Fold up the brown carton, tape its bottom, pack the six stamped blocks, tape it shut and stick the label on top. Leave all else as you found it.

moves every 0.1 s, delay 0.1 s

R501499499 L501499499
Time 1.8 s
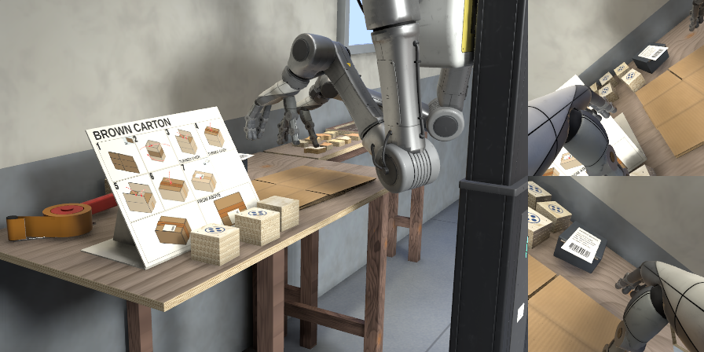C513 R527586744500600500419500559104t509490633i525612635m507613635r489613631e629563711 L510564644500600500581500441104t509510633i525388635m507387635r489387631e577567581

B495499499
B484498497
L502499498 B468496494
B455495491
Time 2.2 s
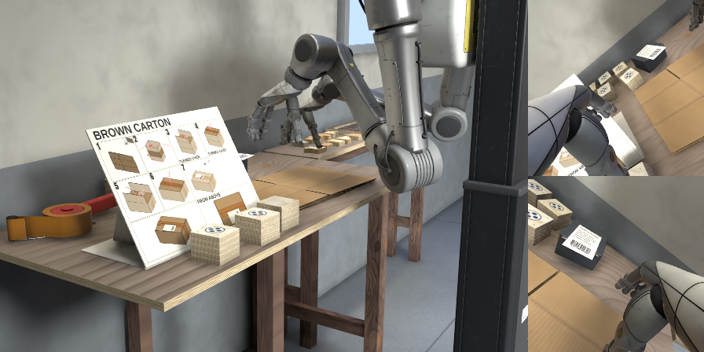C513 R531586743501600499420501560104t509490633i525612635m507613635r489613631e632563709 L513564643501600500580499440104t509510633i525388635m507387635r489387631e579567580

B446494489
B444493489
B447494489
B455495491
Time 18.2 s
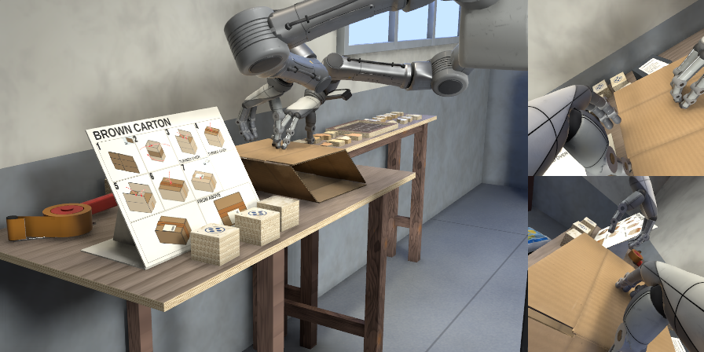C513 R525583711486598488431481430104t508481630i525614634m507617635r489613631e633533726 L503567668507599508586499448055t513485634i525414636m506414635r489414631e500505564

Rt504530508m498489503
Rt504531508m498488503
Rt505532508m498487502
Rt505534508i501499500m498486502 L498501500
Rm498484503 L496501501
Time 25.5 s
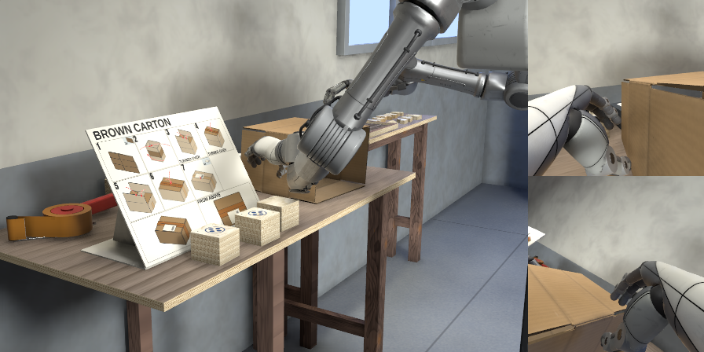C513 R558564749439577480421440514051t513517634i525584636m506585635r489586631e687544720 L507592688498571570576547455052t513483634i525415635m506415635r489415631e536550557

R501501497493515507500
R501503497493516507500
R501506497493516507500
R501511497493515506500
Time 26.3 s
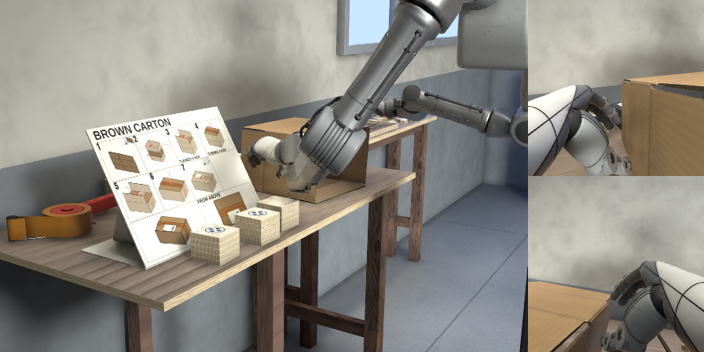C513 R558573749421561496447436556051t513517634i525585636m506584635r489586631e680564685 L507592688498571570576547455052t513483634i525415635m506415635r489415631e536550557

R500541500
R501529500500501500500
R502515499
hold
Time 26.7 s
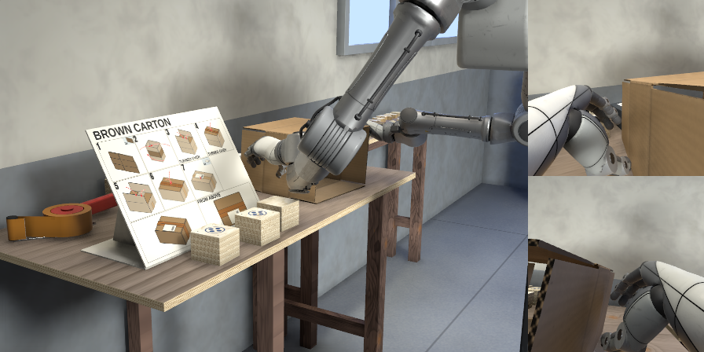C513 R557590749420560498451436559051t513517634i525585636m506584635r489586631e682563688 L506592688498571570576547455052t513483634i525415635m506415635r489415631e536550557

hold
R500500499
hold
hold
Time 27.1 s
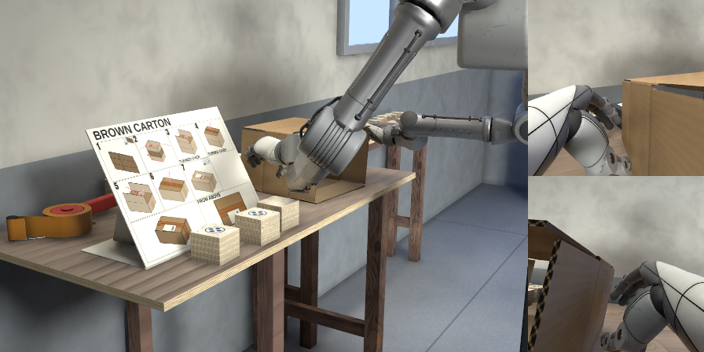C513 R558591749420560498450436559051t513517634i525585636m506584635r489586631e683562689 L506592688498571570576547455052t513483634i525415635m506415635r489415631e536550557

R494499495 L504499506
R488498491 L507499511
R488499490 L508499511
R492498491500499500500 L507498508
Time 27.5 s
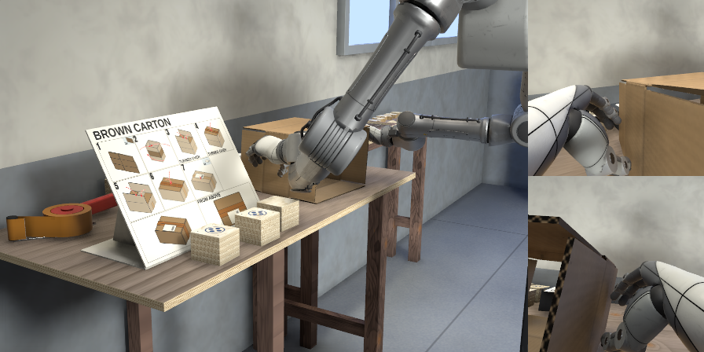C513 R555591747420560498450436559051t513517634i525585636m506584635r489586631e680563687 L508592690498571570576547455052t513483634i525415635m506415635r489415631e537551559

R497491492499499498500 L507491504499500498500
R499483492497499496500 L510483504498500495500i501500500
R502477490493499493500 L513477502495499491500
R505475489490499489500i501498500 L517476500492499488500t500499500e466471505
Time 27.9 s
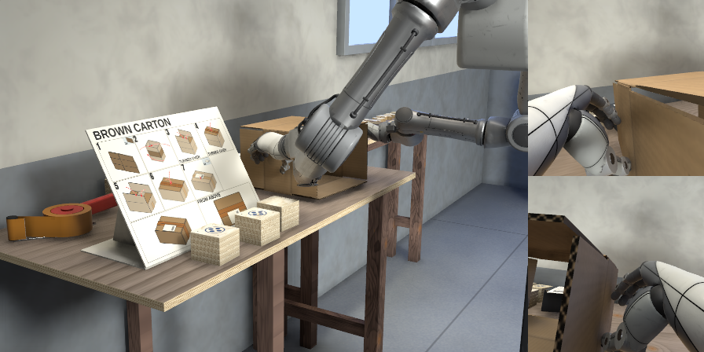C513 R555588746422563497448439559052t513517634i524585636m506584635r489586631e676566680 L509589692499573569577544454052t513484634i524416635m506415635r489415631e533549560

R506476490488499487500e486502492 L520477499491500485500i502499500e465468508
R506478490488499487500t500501500i502498499e495499509 L520479499490499485500
R507480491488499487500e499497518 L521481499490499485500
R506481491488499487500t500502500i502499500e496495520 L520483499490499485500
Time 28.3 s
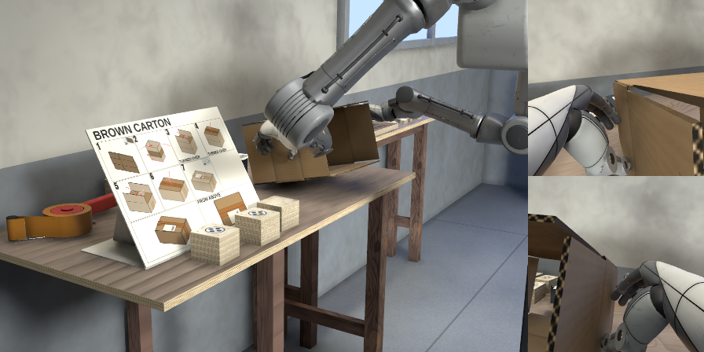C513 R559579743436575486437458566053t513516634i524585635m506584635r489586631e673566677 L514580689512580558584522451052t513483634i524415635m506415635r489415631e519536560

R505483491488499487500 L519485499490499484500i502501500
R504485491488499487500t500503500 L517485500489500484500
R502487492488500487500 L515487501489500485500
R500489493488499487500i502498500 L514488502490499485500
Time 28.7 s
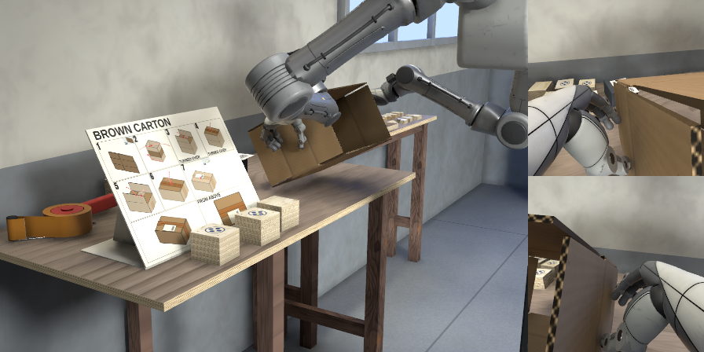C513 R564573742453584473430483570053t513516634i524585635m506584635r489586631e671564687 L520575686529584546587496451051t513483634i525414635m506415635r489415631e510524564

R499490494488499487500 L513490502490499485500
R498492495488499486500t500503501 L512491504490499485500e487476521
R496494496488499486500i502498500 L510493505490499485500i502502500
R494496497488499486500 L508494506490499485500
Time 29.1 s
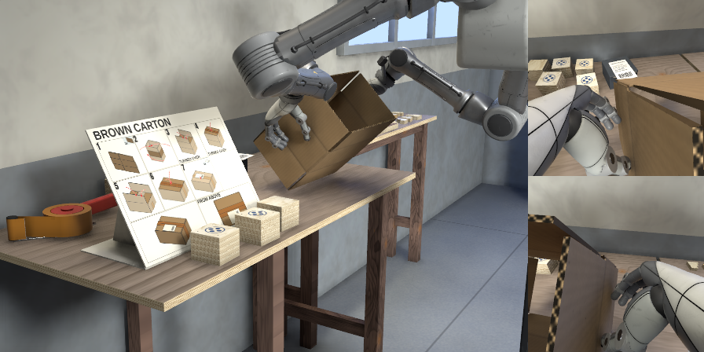C513 R566569741471587459429509570052t513516634i525585635m506584635r489586631e665560698 L523572685546582533584471454051t513483634i525415635m506415635r489415631e504514569

R492498498488499486500 L506496507489499485500t500501500
R491500499489499487500i503497500 L504498509489499485500
R490502500489500487500t501503499 L503500510490499485500i502502501
R489504501489500486500 L502501510490498485500i502502501
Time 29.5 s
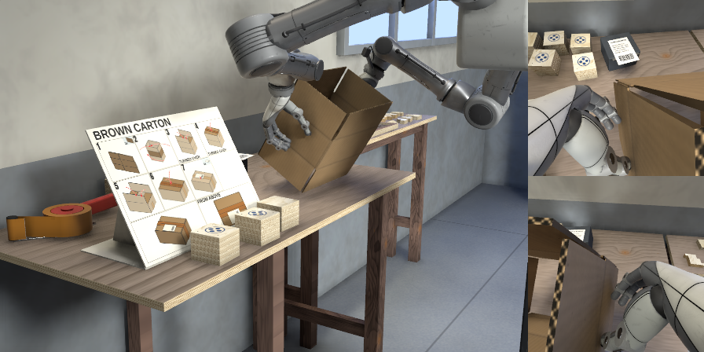C513 R566568743490583445432535565052t513517635i525585635m506584635r489586631e656553709 L524571685563575521576447462052t513483634i525415635m506415635r489415631e501506576

R488506501489499486500 L501503511490498485500
R487508501489499487500 L501505511490499485500i502503500
R487510501489499487500i502496500e471477518 L500507512490499486500
R488512501490499487500e474475520 L501509511490499486500
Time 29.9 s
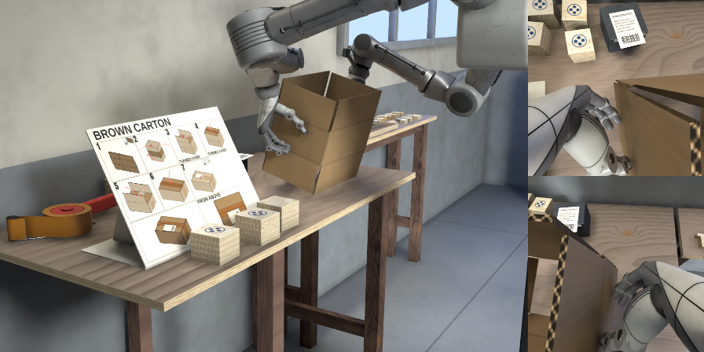C513 R563571746507573433442558557052t513517634i525586635m506584635r489586631e644545717 L522573688577562512563427473051t513483634i525415636m506415635r489415631e501504585

R490515500491499489500i502495500e475478515 L502510511492499487500
R492516499493500492500 L503512509494499490500
R496512499496500495500 L503510504497499494500
R500508501i502495500 L502507498499500497500
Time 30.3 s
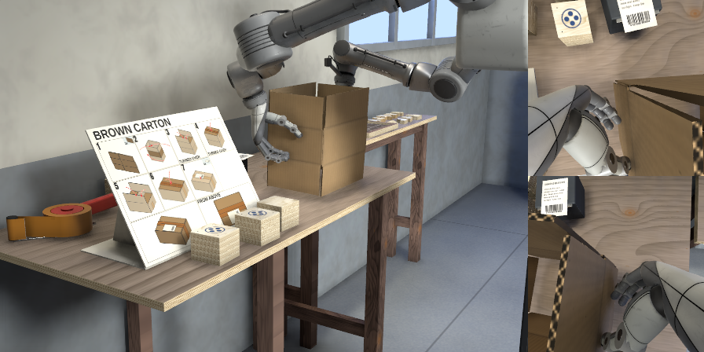C513 R560577749520561424453575547052t513517634i525586636m506584635r489586631e635536724 L520578690587549506549414485051t513483634i524415636m506415635r489415631e505506596

R506504507i502495500 L497503489i503503499
R512500514t500499500 L491500483
R510498511t500498500i499502500 L492499486i499499500
R504499504i498504500 Li498498500
